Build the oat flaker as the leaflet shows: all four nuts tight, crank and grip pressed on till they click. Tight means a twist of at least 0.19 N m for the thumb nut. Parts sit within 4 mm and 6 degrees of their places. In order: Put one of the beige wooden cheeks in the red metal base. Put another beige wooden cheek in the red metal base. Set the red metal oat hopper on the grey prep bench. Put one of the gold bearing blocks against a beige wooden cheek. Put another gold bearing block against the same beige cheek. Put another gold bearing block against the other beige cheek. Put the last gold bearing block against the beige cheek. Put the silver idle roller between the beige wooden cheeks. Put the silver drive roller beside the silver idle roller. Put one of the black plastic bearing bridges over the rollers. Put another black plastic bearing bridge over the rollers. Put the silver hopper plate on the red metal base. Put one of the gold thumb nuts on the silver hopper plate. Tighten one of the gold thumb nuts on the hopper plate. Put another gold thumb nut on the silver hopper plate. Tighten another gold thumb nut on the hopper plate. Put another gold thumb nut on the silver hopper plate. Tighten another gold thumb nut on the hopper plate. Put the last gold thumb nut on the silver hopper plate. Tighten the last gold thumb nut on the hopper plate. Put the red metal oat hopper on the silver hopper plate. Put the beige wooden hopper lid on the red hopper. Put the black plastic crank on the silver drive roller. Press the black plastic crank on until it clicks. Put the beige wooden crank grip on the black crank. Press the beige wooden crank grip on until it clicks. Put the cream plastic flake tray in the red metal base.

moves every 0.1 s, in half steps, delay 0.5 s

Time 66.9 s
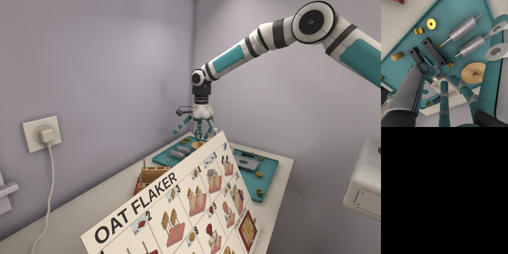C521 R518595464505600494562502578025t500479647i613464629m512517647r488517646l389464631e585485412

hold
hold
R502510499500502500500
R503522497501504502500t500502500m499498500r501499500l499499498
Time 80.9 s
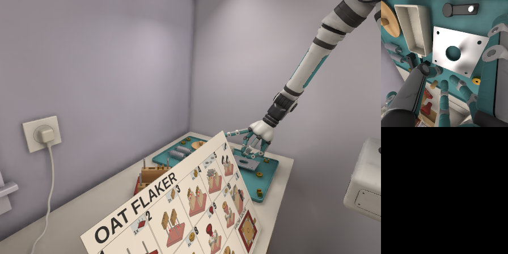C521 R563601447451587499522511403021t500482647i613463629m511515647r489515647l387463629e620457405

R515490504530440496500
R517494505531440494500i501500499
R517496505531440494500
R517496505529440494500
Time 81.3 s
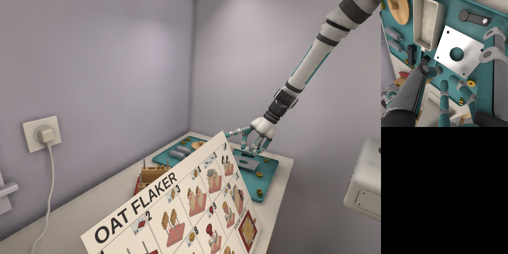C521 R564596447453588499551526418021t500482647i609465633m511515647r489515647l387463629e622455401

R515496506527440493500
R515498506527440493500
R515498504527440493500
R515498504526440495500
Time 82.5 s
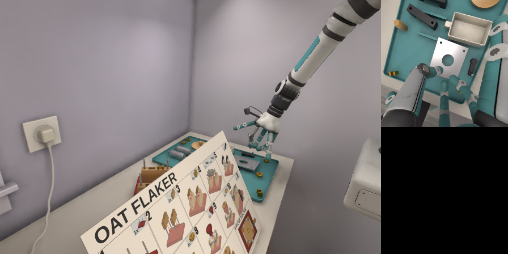C521 R573595451466594500580529552021t500482647i613464629m511515647r489515647l387463629e624453399

R513500504519438491500
R513500504519438493500
R513502504519436493500
R513502504517436490500
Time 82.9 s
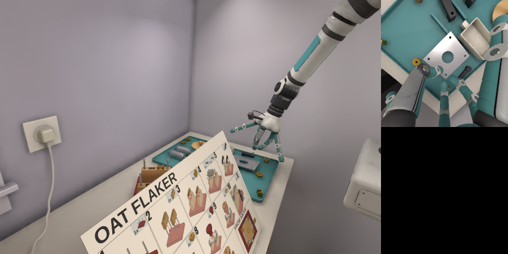C521 R575595452470595501548514586021t500482647i613464629m511515647r489515647l387463629e624453399

R512502503517436490500
R512500503515436492500
R512500503515436492500
R513502504515436492500
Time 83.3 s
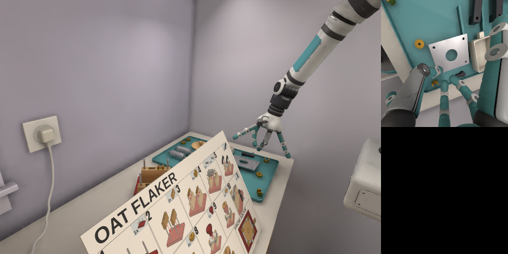C521 R578596453475597502503499600021t500482647i613464629m511515647r489515647l387463629e624453399

R513502504514436489500
R513502504514434489500
R512502503513434491500
R514504502511436491500
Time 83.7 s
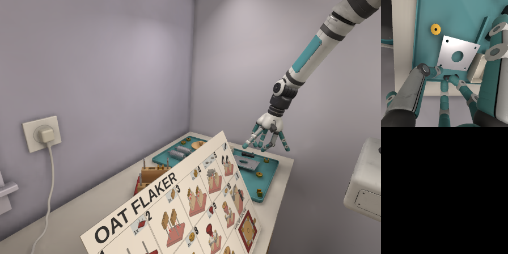C521 R581596454481598504451487586021t500482647i613464629m511515647r489515647l387463629e624453399

R513504504510436488500
R513504504510434488500
R513504504510434488500
R513504504509436490500
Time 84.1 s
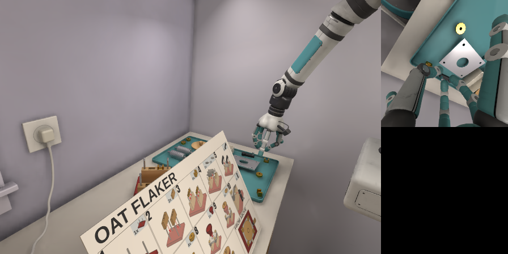C521 R583597455485599505419485556021t500482647i613464629m511515647r489515647l387463629e624453399

R513504504507436490500
R513506504506434487500
R513508504506434487500
R513510504506434487500
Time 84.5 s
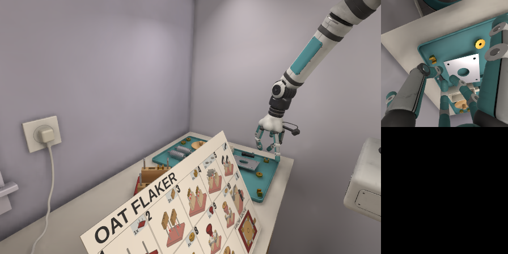C521 R586598456490599507401490510021t500482647i613464629m511515647r489515647l387463629e623454400

R513512504504434487500
R512514503501436488500
R508516502500438487500
R505518504500444487500
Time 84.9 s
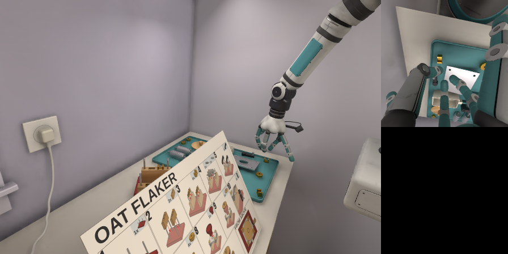C521 R588600457495600508408499462021t500482647i613464629m511515647r489515647l387463629e622455401

R505522504500460492500
R504524501501480496500
R504516499501492498500
R502504501500498500500
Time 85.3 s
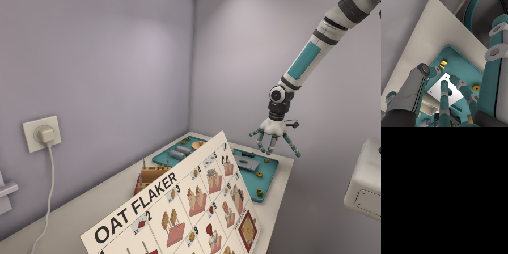C521 R591603458500600509436507423021t500482647i613464629m511515647r489515647l387463629e620456404

hold
hold
R502512501500502500500
R502526501500504500500t500503500m499498500r501498500
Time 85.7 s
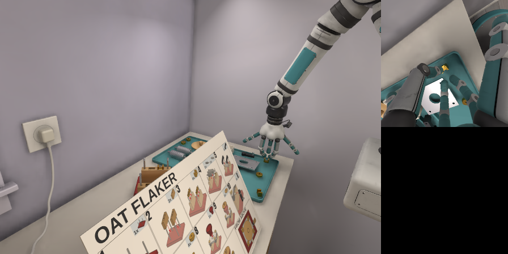C521 R591608459504599509459510409021t500482647i613464629m511515647r489515647l387463629e618459407

R502530501t500506500m497495500r503496500
R501522502500502500500
R502512501t500506500m496495500r504495500
Rt500503499m496495499r504495499
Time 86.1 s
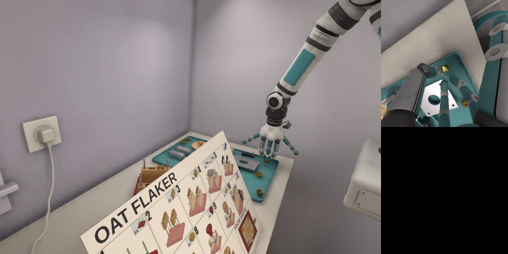C521 R591609459504599509458510410021t500482647i613464629m511515647r489515647l387463629e617460408

Rt500503498m498498498r501498498
Rt500505496i496501504m498497497r501497497l502501502
Rt500505497i494502505m499498498r501498498l504501504
Rl505502504
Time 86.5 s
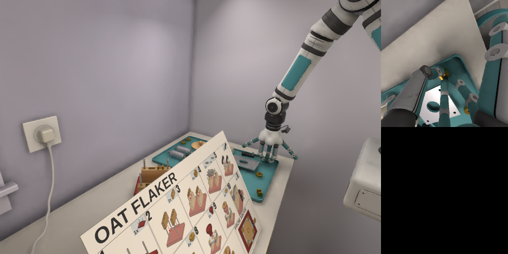C521 R591614459504600509457510410013t500487647i613464629m509512647r491512647l387463629e615463411

Ri496501503m499497499
Ri495501504l502501502
hold
hold
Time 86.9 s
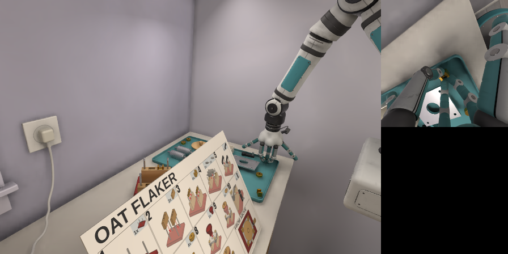C521 R591614459504600509457510410010t500488647i610464632m507511647r492511646l389464631e615463411

R499476498
R491452495500498500500
R465440484500496500500m500496498r501497498
R436442471500494500500
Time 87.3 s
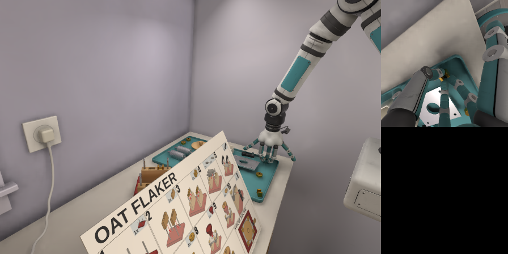C521 R591614459504600509457510410010t500488647i605466636m508511647r492511647l395466636e615463411

R415450463500490500500
R407460460498490499500
R406468458498488501500
R406470458498488501500
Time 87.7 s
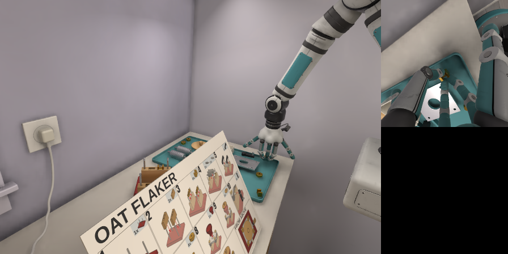C521 R588606458504599509458510410010t500488647i603466638m508511647r492511647l393465635e617459405

R406472458498486501500
R404474457498486501500r500497499l501500500
R404476457498486501500
R404476459499486502500
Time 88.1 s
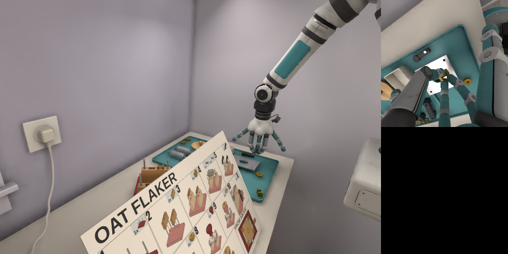C521 R568597449504600509465510407010t500488647i603466638m508511647r492511646l393465635e612456397

R404476459499484502500l504501503
R404476457498484501500
R404478457498484501500
R404478459499486502500
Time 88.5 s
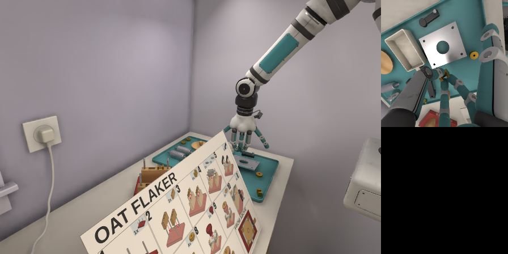C521 R547592440503600508475509404010t500488647i603466638m508511647r492511646l395466635e605458393

R404478459499486502500
R404480457499486502500
R404482457498486501500
R404482457497486503500
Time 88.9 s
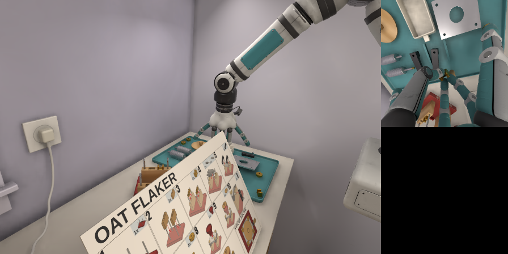C521 R526587431502600508486508401010t500488647i603466638m508511647r492511646l398467638e596462389

R404482459499488504500
R404486459499488502500
R404492459499490502500
R407504460499490502500
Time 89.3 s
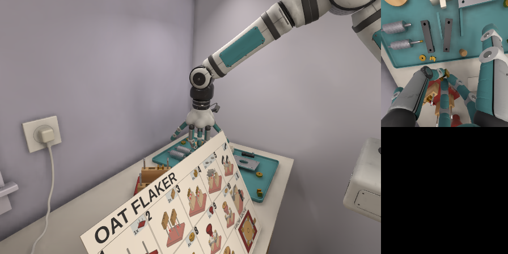C521 R504583422501600508497508400010t500488647i603466638m508511647r492511646l398467638e586469387

R430532467499492502500
R456558479
R481558492
R496544499
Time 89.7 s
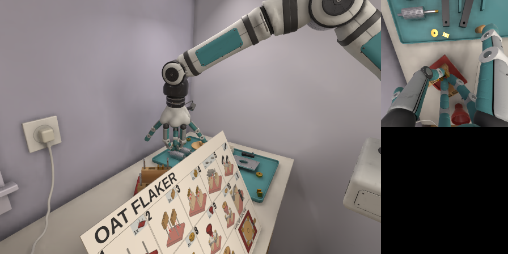C521 R483581413499600507505507400010t500488647i603466638m508511647r492511646l398467638e575480384

R504522501
hold
hold
hold
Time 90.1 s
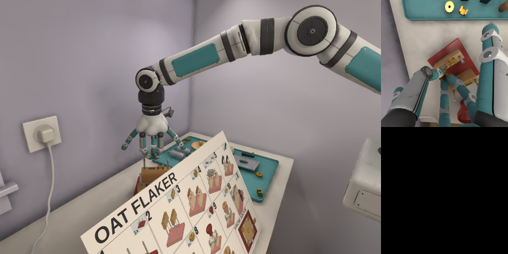C521 R471591408499600507509507401010t500488647i603466638m508511647r492511646l398467638e566493383

Rr499497499
hold
hold
hold
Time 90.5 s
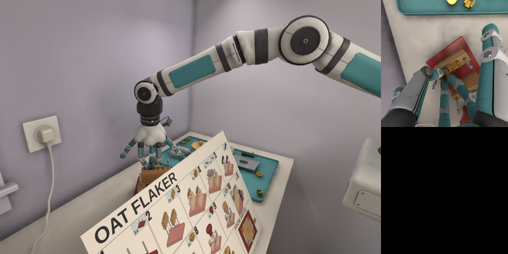C521 R472594408499600507509507401010t500488647i603466638m508511647r492511646l398467638e566494383

hold
R504498501501498498500
R504498499503498497500
R502500499
R502502499
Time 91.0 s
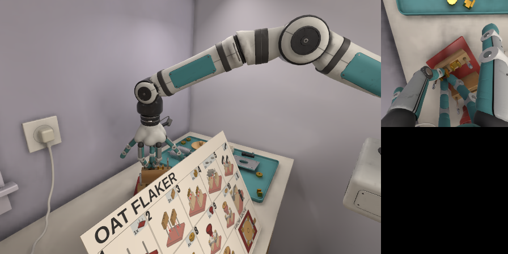C521 R472594408499600507509507401010t500488647i603466638m508511647r491511646l398467638e566494383

R504504499
R504506499
R502506499
R502506501
R502504501
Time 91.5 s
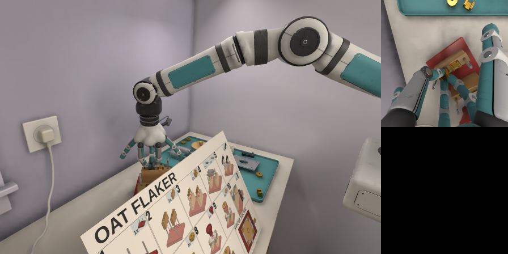C521 R472594408500600508510508401010t500488647i603466638m508511647r491511646l398467638e565495383

hold
hold
hold
Rt500504498r500498499
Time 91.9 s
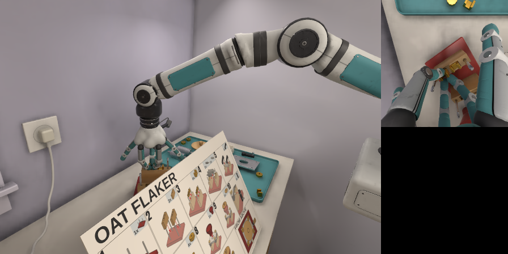C521 R472596408500600508510508401010t500488647i603466638m508511647r491511646l398467638e565496383

Rt500502499m500499499r500499500
Rt500499500m500501500r499500500
Rr499501500
Rt500499500m501501500
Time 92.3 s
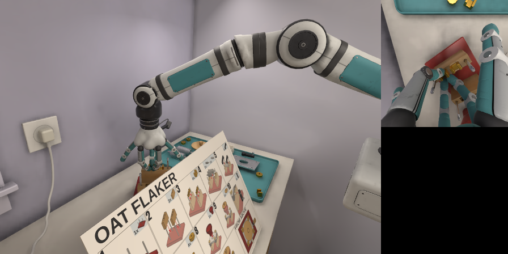C521 R472597408500600508510508401010t500488647i603466638m508510646r491511646l398467638e565496383

Rr499501500
Rt500498500m502502500r498502500
Rt500496499m503503500r498503500
Rr498503500
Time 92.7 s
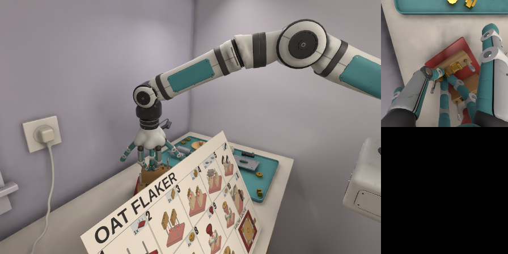C521 R472597408500600508510508401012t500486647i603466638m508511646r491511646l398467638e565496383

Rt500497500i505499496r499502500l495498496
Ri507498494l492497494
Ri508498493l491497493
Ri506498495l493498494
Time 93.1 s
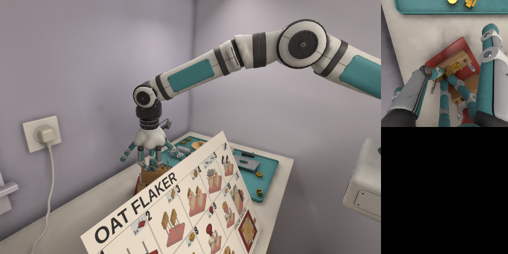C521 R472597408500600508510508401018t500483647i603466638m510513646r489513646l398467638e565496383

hold
Ri502499498
Rl498499498
R504482499l497499497
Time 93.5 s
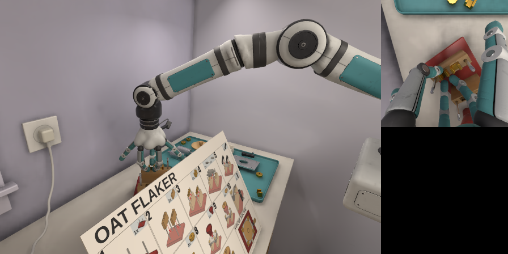C521 R472597408500600508510508401021t500481647i608465633m511515646r489515646l391464633e565496383

R503460497
R503442497l498500498
R505436497
R508450515493500510500
R514478539486500521500
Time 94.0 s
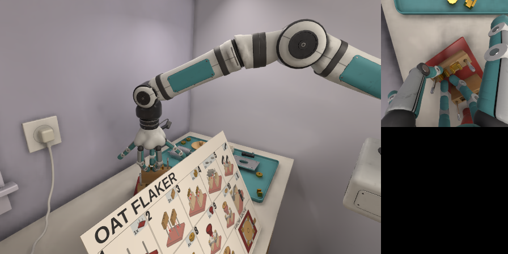C521 R472596408500600508510508401021t500481647i612464630m511515646r489515646l389464630e565496383

R515508556481502528500l497499497
R510528557480502532500
R504546557479504536500
R500558556478504539500
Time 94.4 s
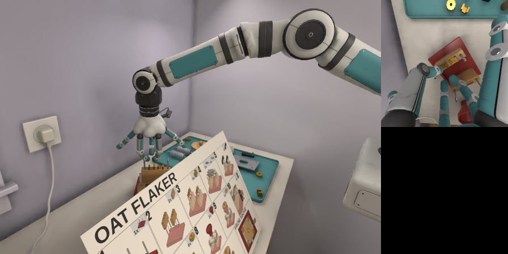C521 R472584408497600506510506401021t500481647i612463629m511515646r489515646l389464631e569489383

R500558544483504530500l498499498
R502548523493502517500
R501528504
R502508499499500502500l500500499
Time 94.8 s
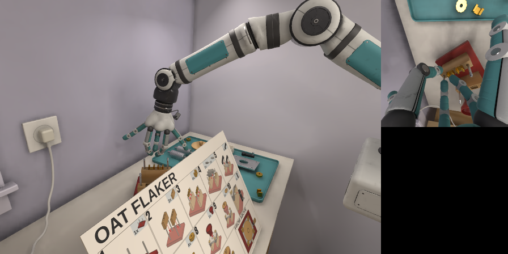C521 R473591421471595490508492401021t500481647i612463629m511515646r489515646l388464630e575484392

hold
R504498501
Rl497499497
R502508499l496499496
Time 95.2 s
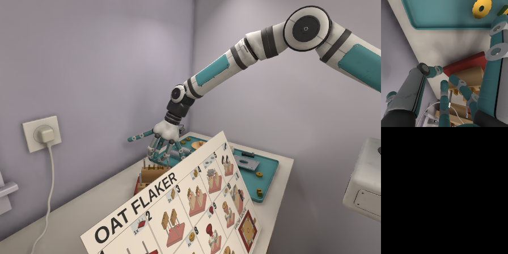C521 R472600426461591485508488401021t500481647i612463629m511515646r489515646l387463629e575488398

R501522498l496499496
R499528498499502502500l496499496
R498522499
R502512499
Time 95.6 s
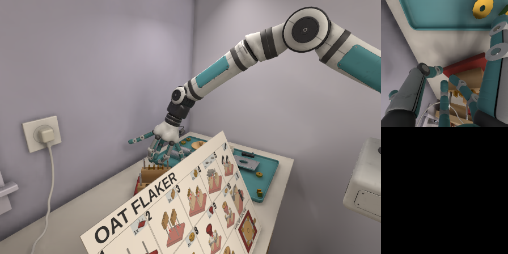C521 R472600426461591485508487401021t500481647i612463629m511515646r489515646l391465632e575488398

R502504499
R509498498
R517496499
R524496497
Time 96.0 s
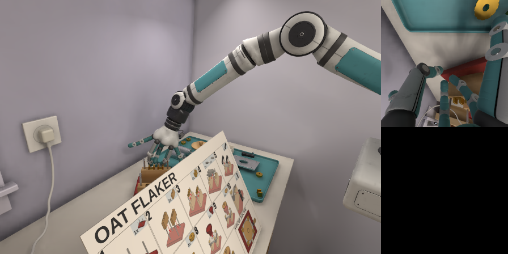C521 R471606425460590485507487401021t500481647i612463629m511515646r489515646l389464631e573491399

R526498495
R526498497
R526498497
R520498497
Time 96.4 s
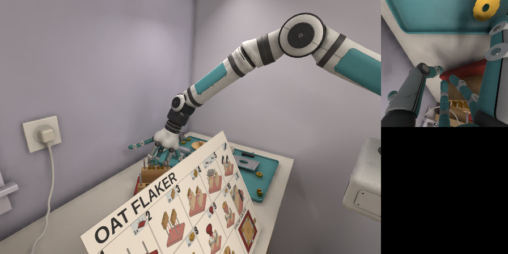C521 R473606425460590485507487401021t500481647i612463629m511515646r489515646l389464631e573490399

hold
R500490500
R498482501
R496474501
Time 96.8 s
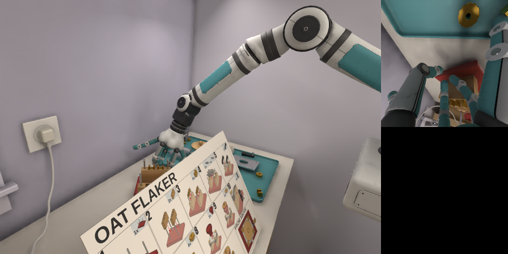C521 R478606424460590485507487401021t500481647i612463629m511515646r489515646l389464631e576486398

R496474501
R498482501
hold
R502496501
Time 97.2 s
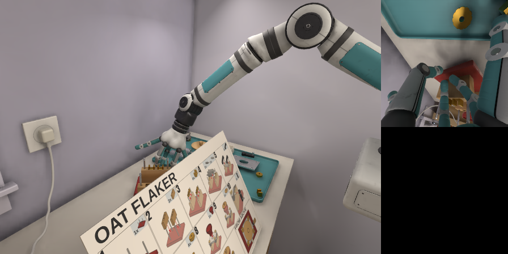C521 R478605424460590485507487401021t500481647i612463629m511515646r489515646l389464631e576485398

hold
Rm500501500r500501500
R508490507499506496500t500498499m501502500r499502500
R518482516500516487500
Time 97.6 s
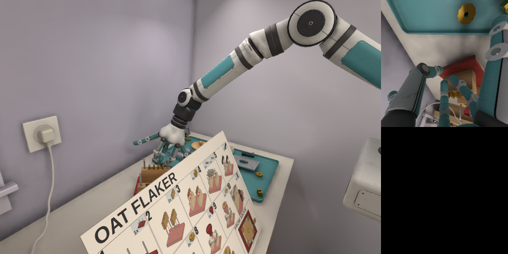C521 R477601424460590485507487401021t500481647i612463629m511515646r489515646l389464631e577484398

R534480520497530482500t500498500
R546486520494546479500
R553492518492556479500
R554496514492560479500
R553502511492562479500
R551506511494562479500
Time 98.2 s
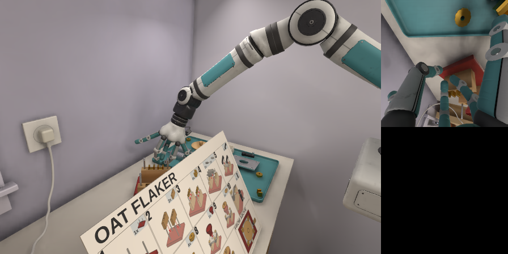C521 R480599426464593488498486401025t500480646i612463629m512516646r488516646l389464631e578482397

R551512511496562478500
R550516513496562478500
R548520514498560479500
R546522515498556479500
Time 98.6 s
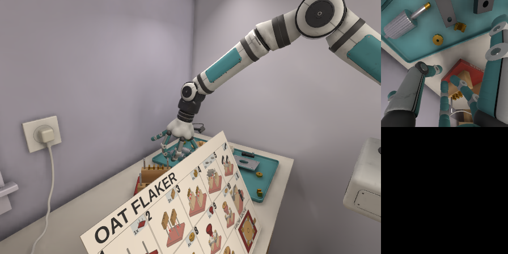C521 R491598430475597495456484412026t500479647i612463629m512517646r488517646l389464631e581478396

R535526510498540485500
R521530506498522491500
R510520503501510496500
R504508501
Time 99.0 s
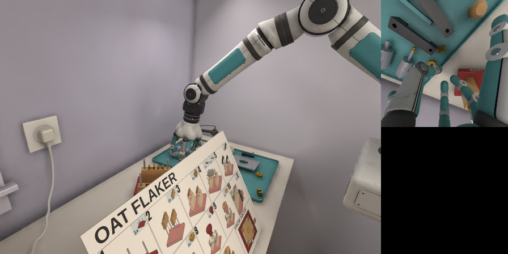C521 R502602433490599499420491441026t500479647i612463629m512517646r488517646l389464631e581478397

hold
hold
R502508501498502499500
R502520501498504499500t500502500m499499500r501499500l498499498
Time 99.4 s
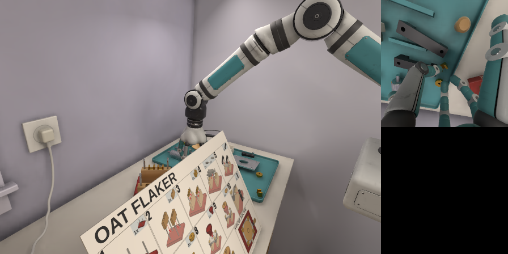C521 R508608435500600500407500464026t500479647i612463629m512517646r488517646l389464631e579482398

R502526501500504500500t500505500m497496500r503497500
R502520499t500505500
R502510499t500505500m497496500r503496500
Rt500505500m497496500r502496500
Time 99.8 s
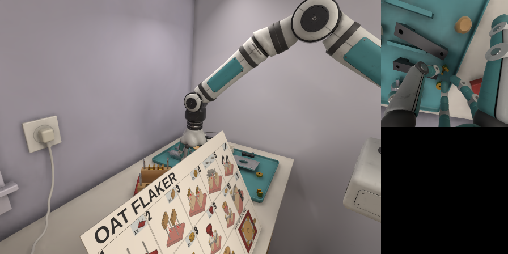C521 R508609435500600500406500465026t500479647i612463629m512517646r488517646l389464631e579482399

Rt500505500m497496500r502496500
Rt500505500m497496500r503496500
Rt500500499m500499500r503496500
Rt500504497i499500501m498497497r502498498l500500499
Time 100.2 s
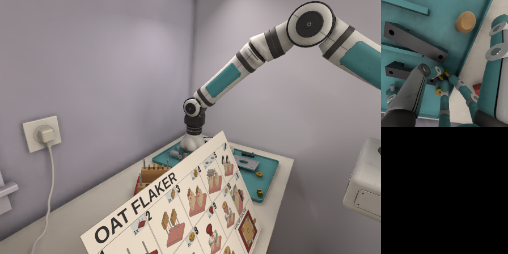C521 R508614435500600500406500466017t500484647i612463629m510513647r490514646l388464630e577485399

Ri496501503m498496497l502501502
Rt500506498i495502504m497496498r501498498l503501503
Ri495502504m498497499l502501502
Ri497501503l502500502
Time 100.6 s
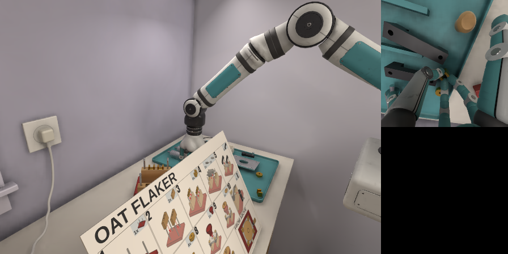C521 R508613435500600500406500466011t500487648i612463629m508511648r492511647l388464630e577485399

R502494501
R502474501500498500500i497501503m498495498
R502450499500494500500i495502504
R500424494500482500500l501501501
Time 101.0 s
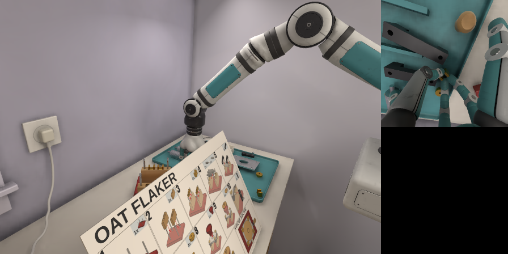C521 R508614435500600500406500466010t500488647i608465633m507511647r492511647l391465633e577485399

R497406489500468500500
R488400476500456500500
R479408458500450500500
R470424439501444498500
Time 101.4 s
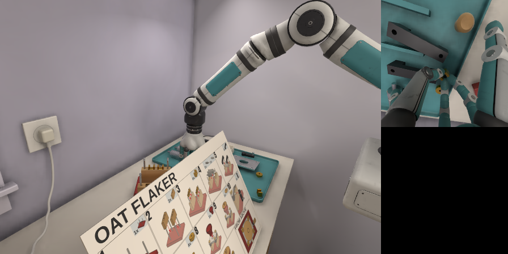C521 R508607435500600500407500463010t500488647i604466637m507511647r492511647l393465635e579482398

R464440425501440498500
R458456415499438498500
R454468409499438498500
R454480407499438498500
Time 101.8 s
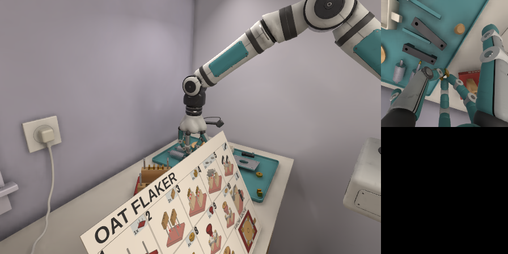C521 R505589429500600500421500439010t500488647i602467638m507511647r492511647l394466635e584473393

R454488407500440500500
R455494412500448500500r500496498
R460502417498454499500
R466516432498464499500
